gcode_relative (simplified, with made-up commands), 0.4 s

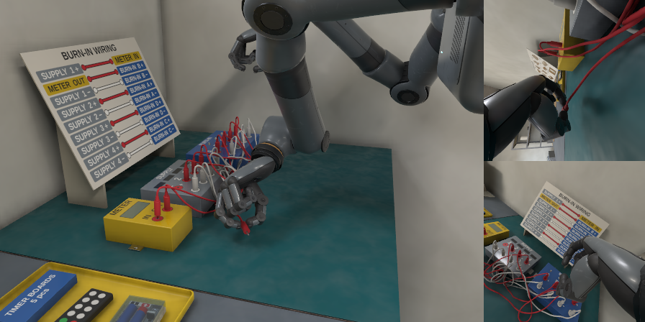R 536 -273 260, 8 18 -98, 98 17 11, 7, tips 18 30 108, 25 63 109, 6 44 75, -13 40 67. L 442 100 37, -31 62 -72, -77 -61 -19, 0, tips 16 -35 107, 25 -57 108, 6 -45 63, -14 -43 56. Base. Camera 252 762 424, 26 -90 -35, -96 -28 0

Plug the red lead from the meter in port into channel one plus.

T2 G91 G1 X30.8 Y-22.4 Z46.4 A-8.4 B-4.6 C-11.5 S0.0
T2 M100 (thumb) 0.7 -3.6 -1.9
T2 M100 (index) 0.0 4.1 -2.5
